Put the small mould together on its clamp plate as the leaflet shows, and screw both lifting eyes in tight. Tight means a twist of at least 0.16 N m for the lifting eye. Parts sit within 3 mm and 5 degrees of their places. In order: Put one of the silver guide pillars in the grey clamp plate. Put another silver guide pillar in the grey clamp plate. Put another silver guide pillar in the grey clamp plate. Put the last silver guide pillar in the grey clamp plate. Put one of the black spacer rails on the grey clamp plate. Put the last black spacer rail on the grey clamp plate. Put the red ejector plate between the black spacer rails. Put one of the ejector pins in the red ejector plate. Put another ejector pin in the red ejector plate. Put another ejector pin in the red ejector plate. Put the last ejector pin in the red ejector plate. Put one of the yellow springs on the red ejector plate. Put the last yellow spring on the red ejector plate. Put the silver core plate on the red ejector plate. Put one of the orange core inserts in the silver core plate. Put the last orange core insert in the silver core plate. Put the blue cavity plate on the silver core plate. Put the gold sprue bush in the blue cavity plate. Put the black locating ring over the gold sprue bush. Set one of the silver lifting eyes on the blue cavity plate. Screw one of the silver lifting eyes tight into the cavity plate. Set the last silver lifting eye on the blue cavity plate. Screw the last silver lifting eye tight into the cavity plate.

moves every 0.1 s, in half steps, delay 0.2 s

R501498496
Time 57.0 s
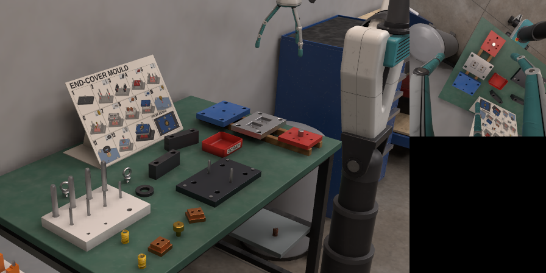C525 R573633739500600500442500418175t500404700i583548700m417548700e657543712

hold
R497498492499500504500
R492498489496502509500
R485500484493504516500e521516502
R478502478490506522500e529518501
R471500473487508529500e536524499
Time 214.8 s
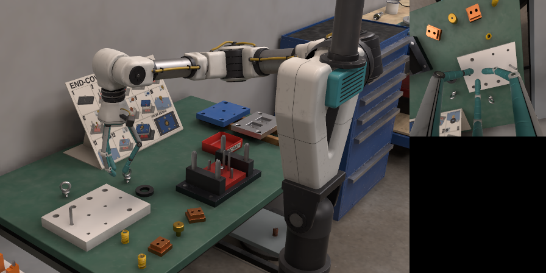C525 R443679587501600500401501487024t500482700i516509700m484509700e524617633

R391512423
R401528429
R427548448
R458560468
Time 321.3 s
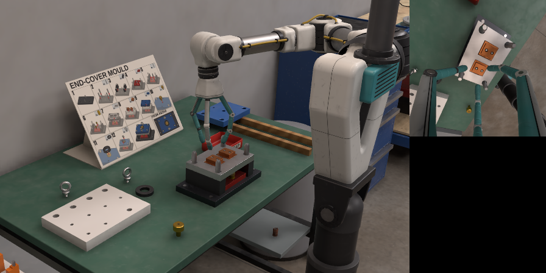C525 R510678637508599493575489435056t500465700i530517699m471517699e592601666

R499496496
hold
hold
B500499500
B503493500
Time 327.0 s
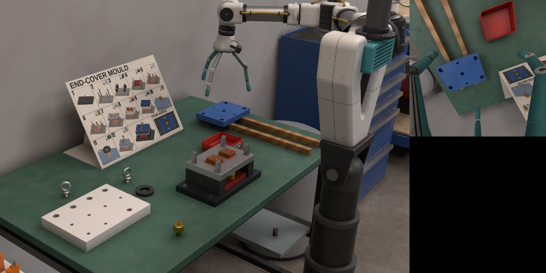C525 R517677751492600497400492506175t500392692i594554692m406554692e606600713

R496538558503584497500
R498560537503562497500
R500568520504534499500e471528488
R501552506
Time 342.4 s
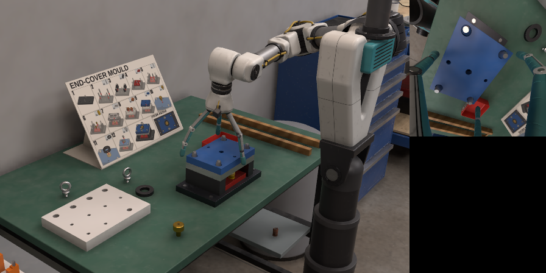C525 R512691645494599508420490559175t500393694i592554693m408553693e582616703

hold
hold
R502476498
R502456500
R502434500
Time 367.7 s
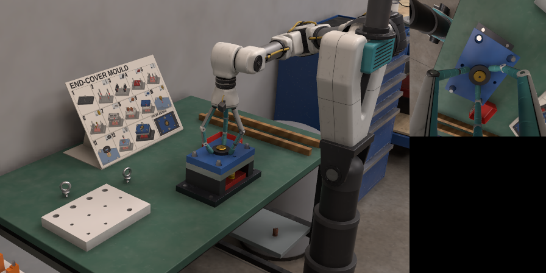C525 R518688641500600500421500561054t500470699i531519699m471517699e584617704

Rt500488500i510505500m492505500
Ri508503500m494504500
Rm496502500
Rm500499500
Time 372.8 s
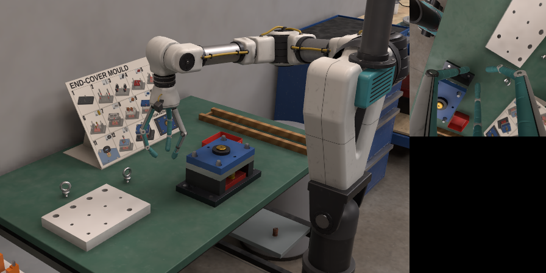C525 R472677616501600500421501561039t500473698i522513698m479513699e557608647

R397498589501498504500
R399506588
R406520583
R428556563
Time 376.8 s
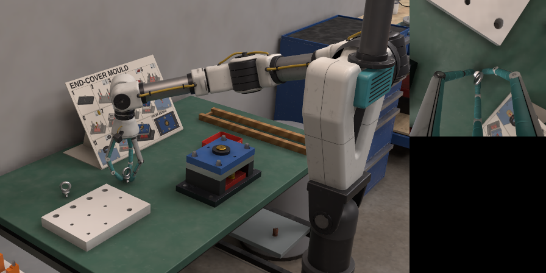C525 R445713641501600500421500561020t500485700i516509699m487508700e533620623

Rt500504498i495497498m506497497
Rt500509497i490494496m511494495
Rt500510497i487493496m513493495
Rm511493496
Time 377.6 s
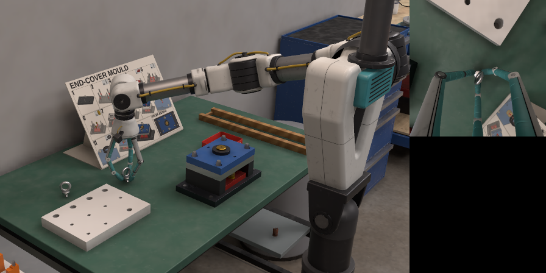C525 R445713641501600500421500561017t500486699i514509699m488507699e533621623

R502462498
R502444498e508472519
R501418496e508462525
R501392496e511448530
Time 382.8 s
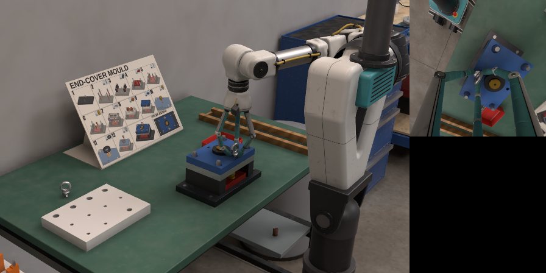C525 R527687635501600500421500561017t500485699i514508698m488507699e614608659

Rt500503499i496497499m504498499
Rt500501500i499500500m499500500
Rt500499500i501501500
Rt500499500i501501500m499501500
Rt500498500i502501500m498501500
Rt500498500i502501500m497502500
Rt500491500i507504500m491505500
R501498496t500492500
hold
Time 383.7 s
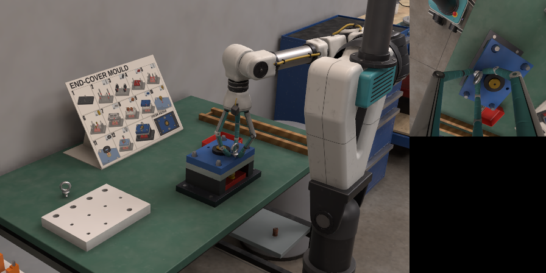C525 R527687635501600500421500561029t500479699i519511699m483510699e614608659

Ri501501501
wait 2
R499476496
R499458496500492500500t500497500i502501500m497502500
R500458498500454502500i503501500
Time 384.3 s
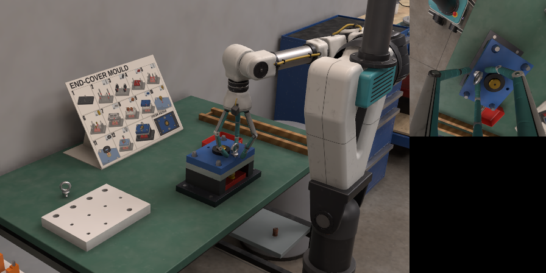C525 R527687635501600500421500561040t500474700i523513700m478513699e614607659

R501474496500412500500
R502488498500378500500
R500494498500364500500e504486501
R500498498500358500500
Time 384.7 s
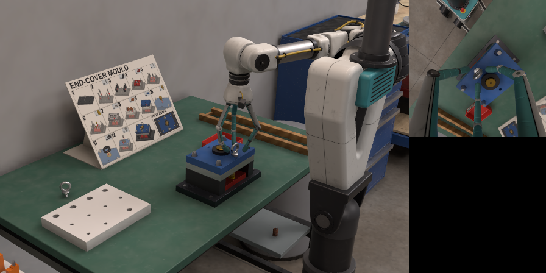C525 R527682635500600500403500526046t500471700i526514700m475515699e615605660

R501498496500358500500
R501498496500358500500
R501498496500358500500
R499498496502356500500e504490501
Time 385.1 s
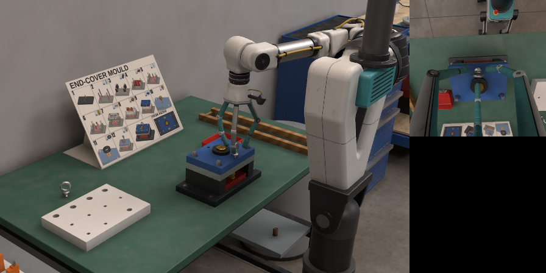C525 R527682635499600500415499448046t500471700i526514700m475515699e615604660

R499498496502356500500
R499498496500356500500
R499498496500358500500
R500498498500358500500
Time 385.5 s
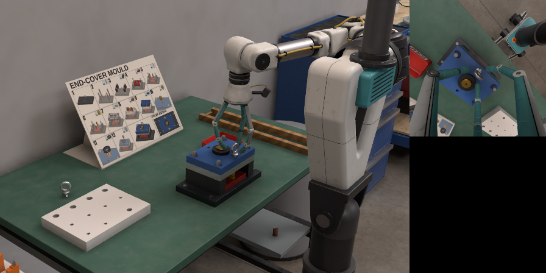C525 R527682634499600500470500405046t500471700i526514700m475515699e615603660

R500496498500358500500e504490501
R502496498500356500500
R499496496500356500500
R501498496500356500500
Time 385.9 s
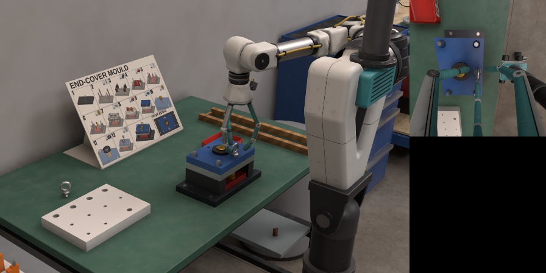C525 R527682635500600499558499418046t500471700i526514700m475515699e614601660

R501498496500358500500e504490501
R501498496500358500500
R499498496500364502500
R500498498500402500500
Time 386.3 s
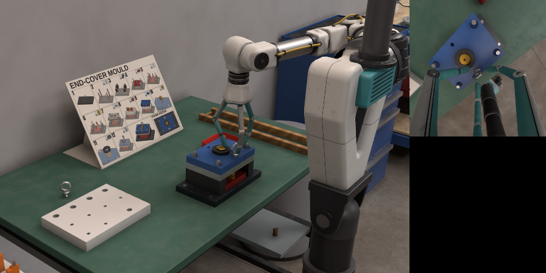C525 R527682634500600499599499486046t500471700i526514700m475515699e614600660

R500498498500446500500
hold
hold
hold
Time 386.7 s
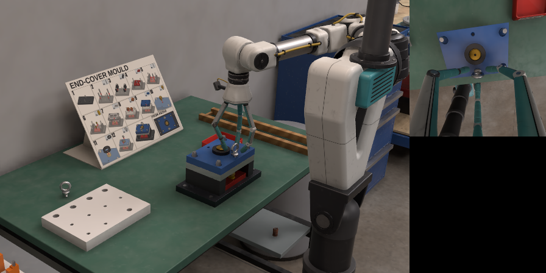C525 R527682634501600499596500529046t500471700i526514700m475515699e614600661

hold
R503496495
Rt500503500i497498500m502499500
Rt500508500i492496500m507496500
Rt500512500i489494500m510494500
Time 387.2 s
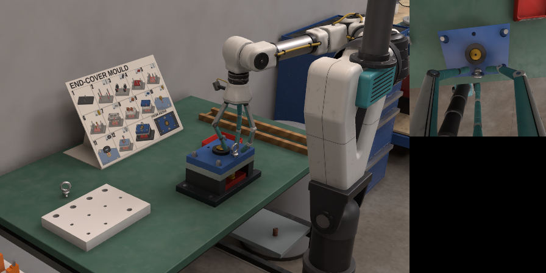C525 R527682634501600499596500529045t500471700i525514700m475515699e614600660

Rt500512500i489494500m510494500
Rt500505500i495497500m504498500
R501498496t500499500i500500499m504498500
Rt500506498i491496497m506497498
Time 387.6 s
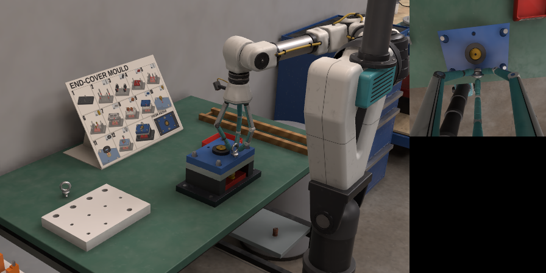C525 R527681634500600499596500529021t500483700i515508700m486508699e614600661

Rt500513496i483491494m514492495
R501498496500508500500t500519494i477488491m518490492
R503498493500546500500t500515494m513492494
R505496493500588500500t500514495i485495494m514491494
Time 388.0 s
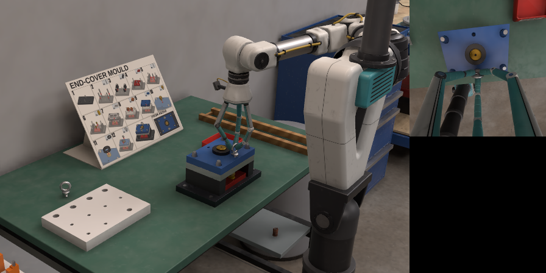C525 R527682635500600499596500528002t500490698i506500696m494504697e614600660

R505496493500622500500e508502498
R503496493500638500500i484496494
R500496498502644500500m512492494
R500498498500644500500i485493494
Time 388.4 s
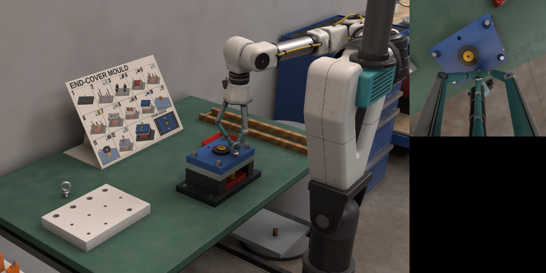C525 R527682634500600499596500471000t500494697i504501696m497503696e615601660

R500498498500644500500t500498503i501503503m493503503e508506498
R501498496500644500500
R499498496500644500500t500500502i500502503
R499498496500644500500t500504500i497499501e506504499
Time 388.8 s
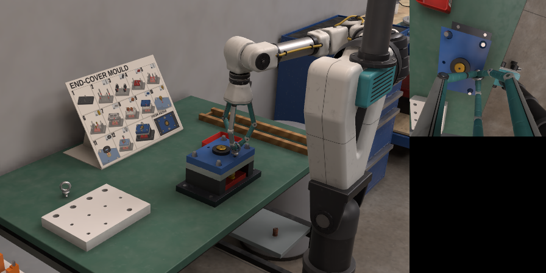C525 R527682634500600499543500410003t500492699i506502699m492505699e615602660

R499498496500644500500t500505500i496499500
R499498496500644500500t500504499i494498498m504497499
R499498496500644500500t500511495i486493493m513492495
R499498496500644500500t500517492i478488489m520488491e506504499
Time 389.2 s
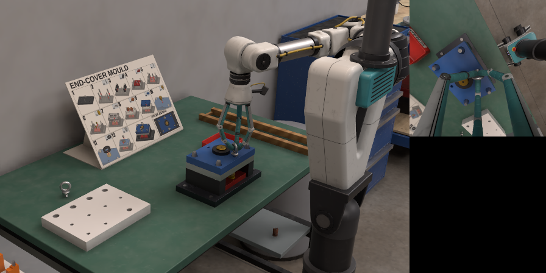C525 R528682634499600500463499407002t500494700i506502700m491505699e615603660

R497496497500644500500t500517493i478488489m518489492
R497496497500644500500m517490492
R499496496500644500500
R500496498500644500500
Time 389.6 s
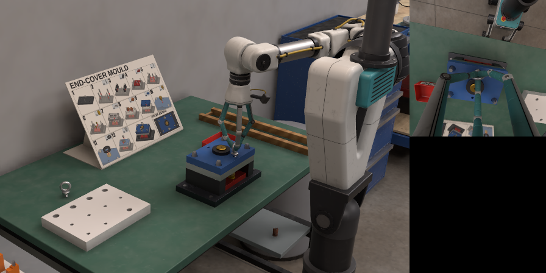C525 R527682634500600500407500464000t500496699i504502699m496503698e615604660

R500496500500644500500e506502499
R500498500502644500500
R500498498500644500500
R502498498500644500500
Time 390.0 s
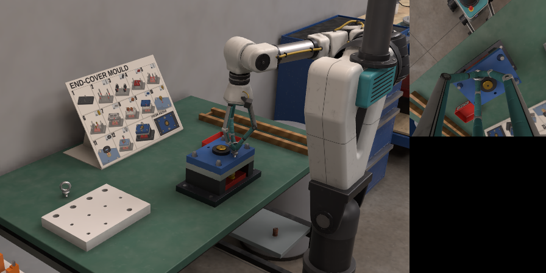C525 R527682634500600500410500543000t500496699i504503699m496503698e615605660

R502498498500644500500
R502498498500644500500e508504498
R502498498500644500500
R500498498500644500500
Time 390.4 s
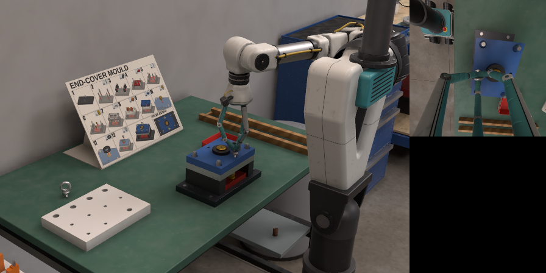C525 R527682634500600500471500596000t500496699i504503699m496503698e615607659

R500498498500644500500
R502498498502636500500e506504499
R502498498502598500500
R501496496500554500500
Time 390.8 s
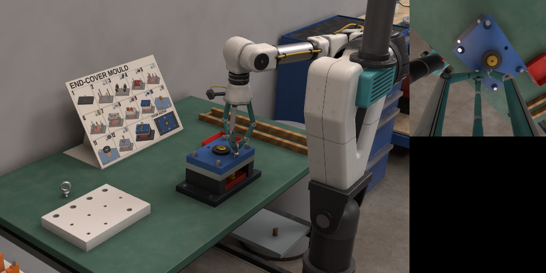C525 R527682634500600499549500587000t500496699i504503699m496503698e615608659

hold
R503496497500506500500
hold
hold
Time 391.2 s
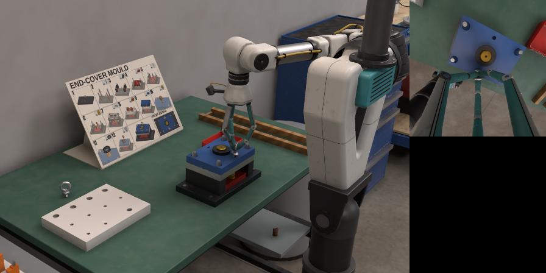C525 R527682634500600499569500573000t500496699i504502699m496503698e615608659

hold
Rt500512495i482490491m513492494
Rt500497498i498499496m499500498
Rt500481501i515509500m484508502
Rt500476501i521512501m480512502
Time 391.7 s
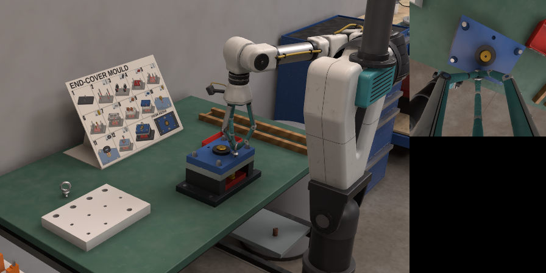C525 R527682634500600500569500572000t500495698i504502699m495503697e615608659

R499498496m482510502
Ri509506501m492505501
Rm498501500
hold
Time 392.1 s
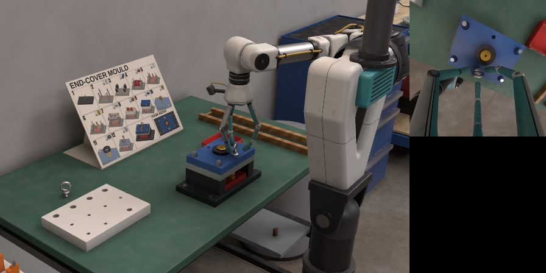C525 R527682634500600500569500573045t500471699i525514700m475515699e615608659

R500498498500474500500
R500498498500430500500
R499496496500388500500
R501496496500364500500
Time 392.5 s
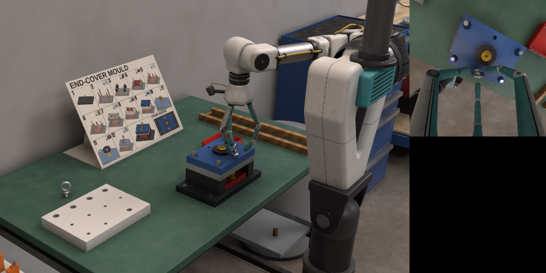C525 R527682634500600500563500577046t500471699i526515700m475515699e615608659

R501498496500354500500e502488502
R502498498502352500500
R502498498500352500500
R499496496500352500500
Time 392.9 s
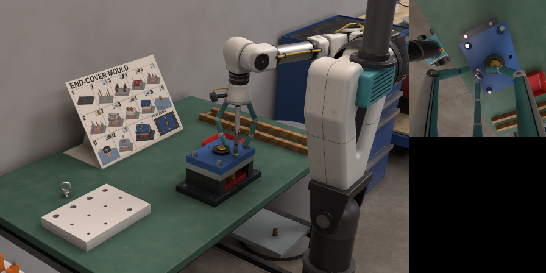C525 R527682634500600500482500598046t500471699i526515700m475515699e615607659

R501498496500352500500e506488501
R499498496500352500500
R500498498500352500500
R502498498500350500500
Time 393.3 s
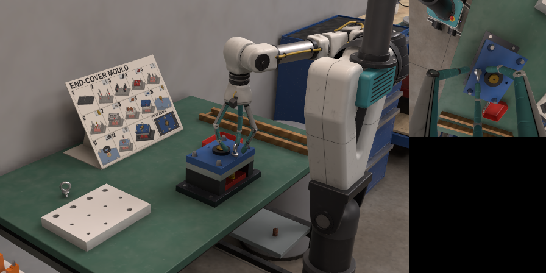C525 R527682634500600500421500561046t500471699i526515700m475515699e615606660

R502498498500350500500
R501498496500350500500e504488501
R499498496500352500500
R499496496500352500500
